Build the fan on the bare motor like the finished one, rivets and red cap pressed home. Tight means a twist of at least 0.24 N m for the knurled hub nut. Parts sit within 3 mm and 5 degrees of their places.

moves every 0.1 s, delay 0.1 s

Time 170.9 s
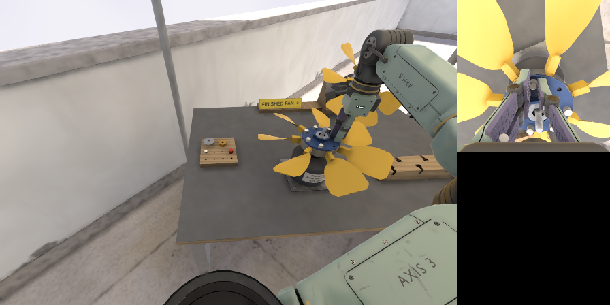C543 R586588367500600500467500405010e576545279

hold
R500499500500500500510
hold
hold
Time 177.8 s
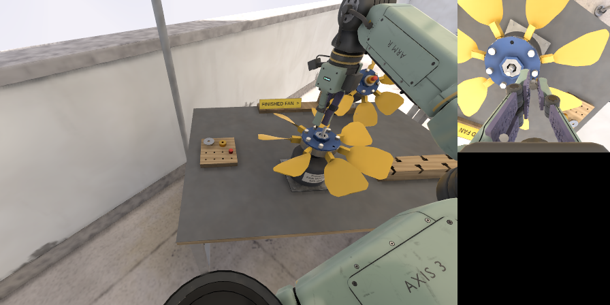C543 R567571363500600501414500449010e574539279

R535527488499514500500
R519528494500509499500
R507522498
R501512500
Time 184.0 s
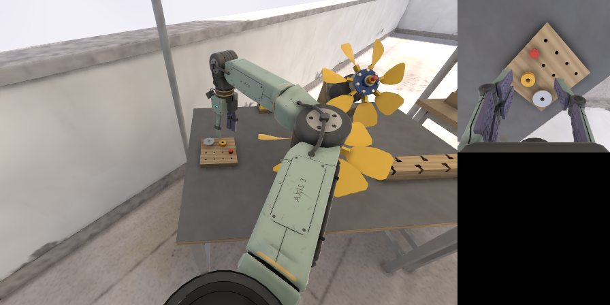C543 R493609401500600499434499425060e541556325

R465530518501495500500
R478525512
R491514506
hold
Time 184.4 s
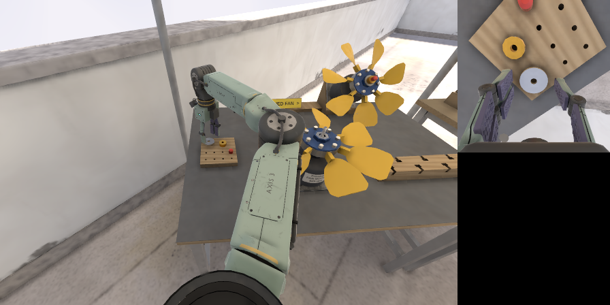C543 R478621409500600499440499420060e527564333

R501500500501500500500
hold
R501501500
R501507500
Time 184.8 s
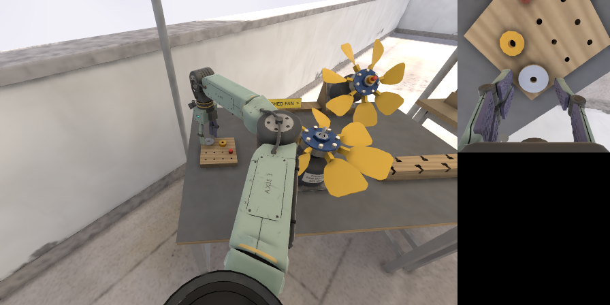C543 R477623409500600500440500420060e526564333

R501513499
R501511500
hold
hold
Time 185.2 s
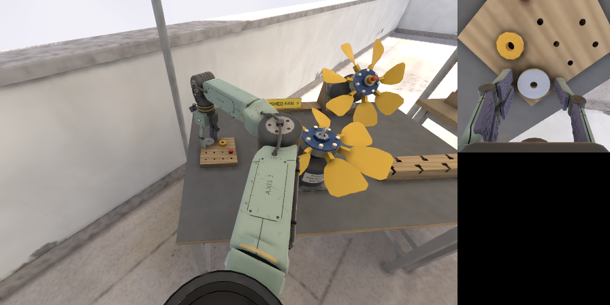C543 R478626409500600500440500420060e527566333

R499499499500500500476
hold
hold
hold
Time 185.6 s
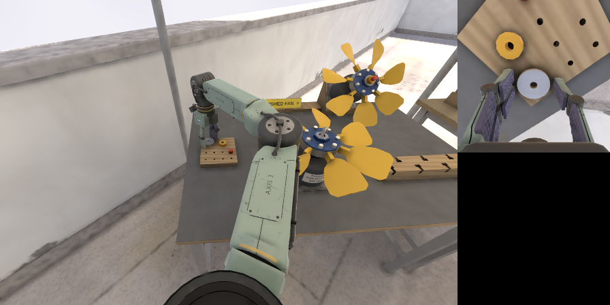C543 R477626409500600500440500420053e527566333

hold
hold
hold
hold
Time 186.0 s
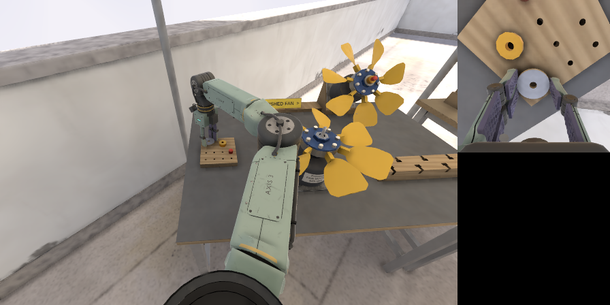C543 R477626409500600500440500420045e527566333

hold
hold
R503488499
R508476497
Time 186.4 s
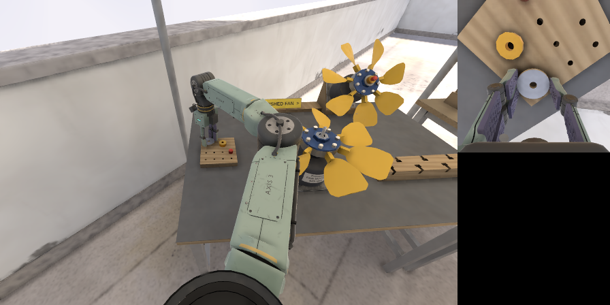C543 R477626409500600500440500420045e527566333

R520465492500502500500
R533463487500505500500
R543463483500508501500
R547466481499509500500
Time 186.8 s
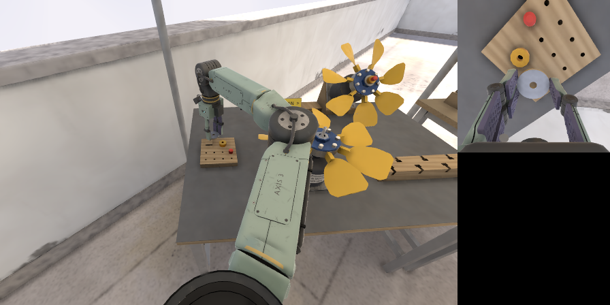C543 R486614406500600501437501422045e534559329

R548469480499509500500
R550471480499509500500
R550473479499510500500
R550474480499511500500
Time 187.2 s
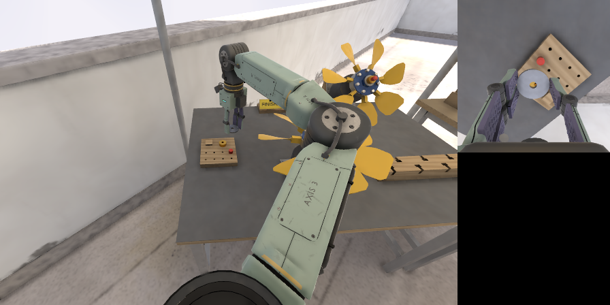C543 R506600397500600501428500431045e549552319

R551474479499511500500
R551475479500510500500
R551475479500510500500
R550476480499510500500
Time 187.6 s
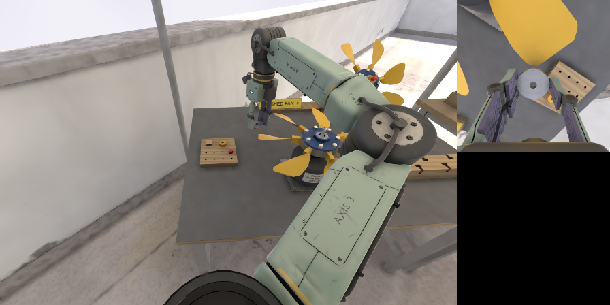C543 R527589388500600501418500443045e560546306

R552475479499511499500
R551477479500510499500
R551479479500509500500
R553481479499508500500
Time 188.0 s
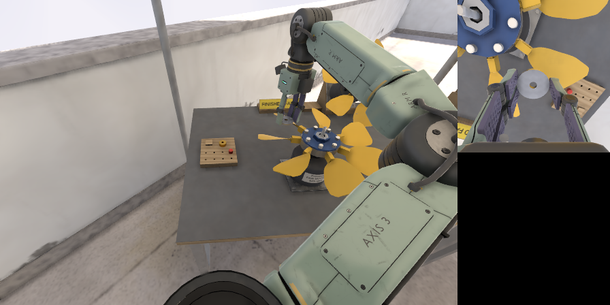C543 R549579379500600501410500456045e567541294

R550488480499507500500
R544495482500506499500
R531505487500504499500
R514512494
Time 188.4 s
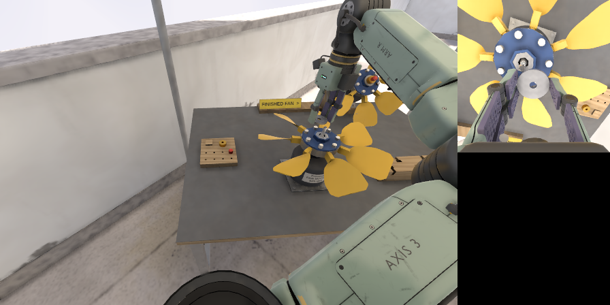C543 R570573371500600500406500466045e572540285

R504511499
hold
hold
hold
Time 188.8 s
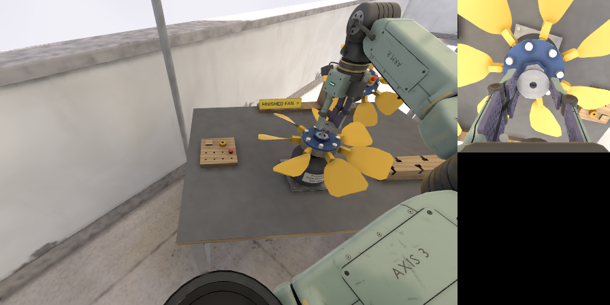C543 R574577369500600500405500468045e573542283

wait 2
R500500499
R500501499
R500503499
R500504499
R500505499
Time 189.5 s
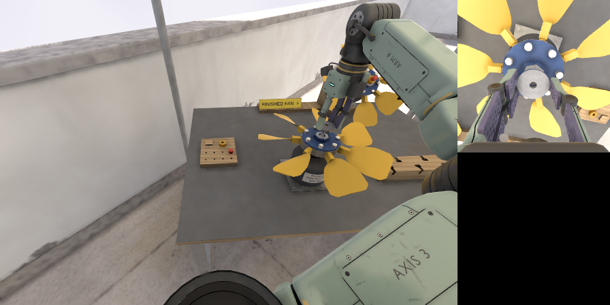C543 R574577369500600500405500468045e574542282

R500506500
R500506500
R500506500
R500506500
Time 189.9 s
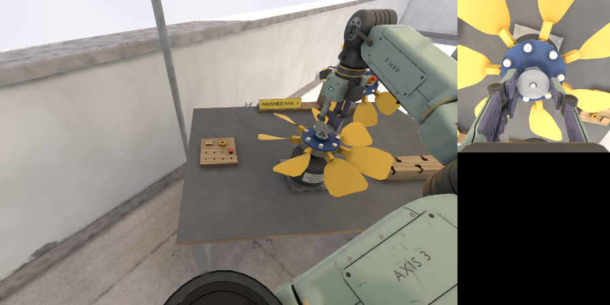C543 R574580369500600500405500468045e574543282

R500506500
R500505500
R500505500
R500506500
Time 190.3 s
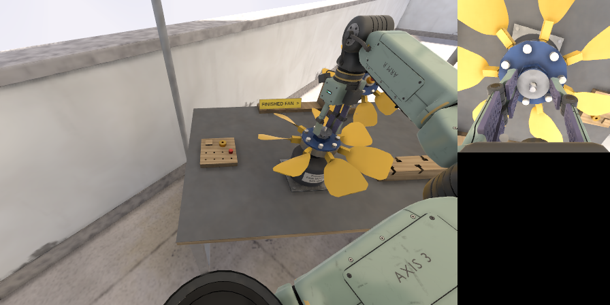C543 R574582369500600500405500468045e575544281

R500506500
R500505500
R500504500
hold
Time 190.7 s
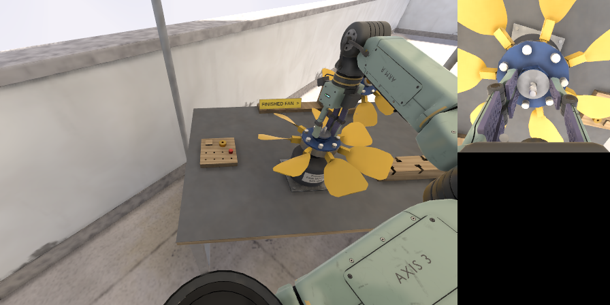C543 R574585369500600500405500468045e576545281

hold
hold
R500500500500500500511
hold
hold
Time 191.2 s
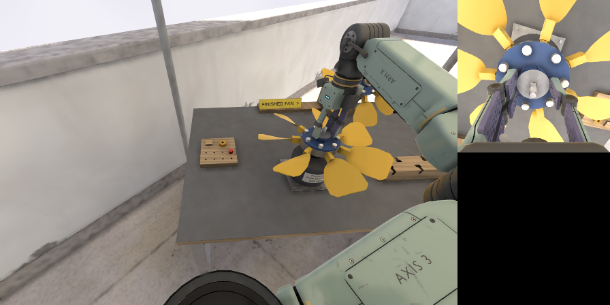C543 R574585369500600500405500468045e576545281

hold
hold
hold
R500486500
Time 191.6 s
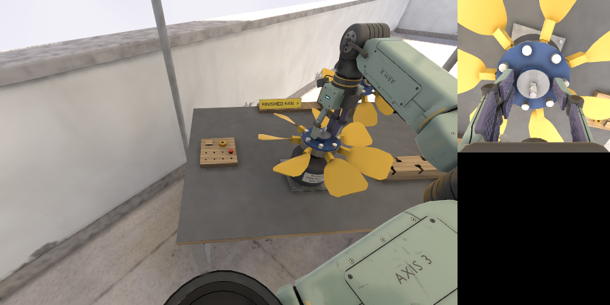C543 R574585369500600500405500468056e576545281

R498473501500499500488
R488464505500495500500
R476465511500489500500
R463479518500482500500
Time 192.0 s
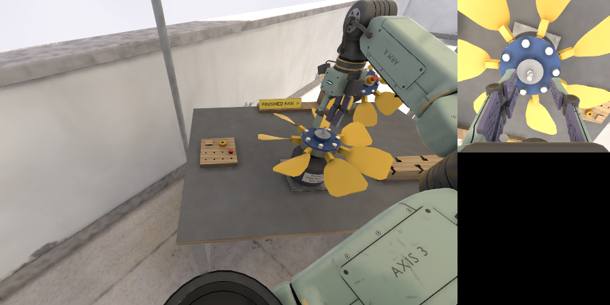C543 R572576370500600500406500465048e573541283

R456498521500477500500
R453510522500473500500
R454514521500471500500
R457516520500471500500
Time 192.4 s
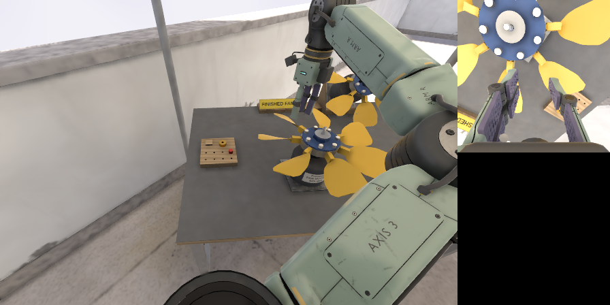C543 R552573379500600500426500433044e567540293

R457518520500469500500
R458519520500468500500
R459520519500468501500
R460521519500468501500
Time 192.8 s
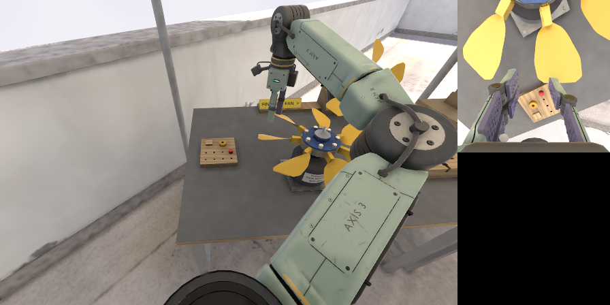C543 R534581387500600500463500407044e561544304

R461522519501468500500
R461522518501468500500
R461524517500468500500
R462526518500468501500
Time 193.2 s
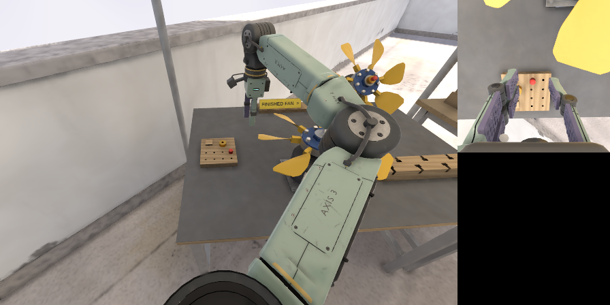C543 R517590395500600500510500401044e554550314

R463529518500469501500
R464532517501470500500
R467535515501473500500
R471540513501475500500
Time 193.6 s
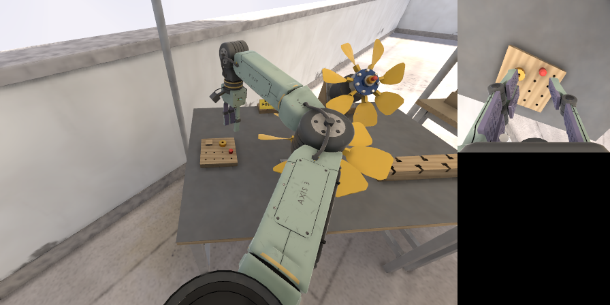C543 R501603403500600500553500415044e544557324

R477542510501478500500
R487538506500484500500
R495528503500491501500
R499515501
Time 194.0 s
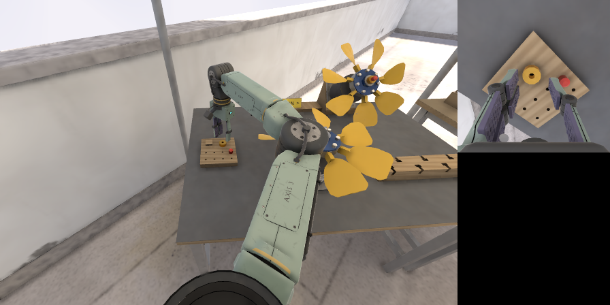C543 R493619406501600499575499433044e538566329

R499505500501499500500
hold
R500500500500500500500
hold
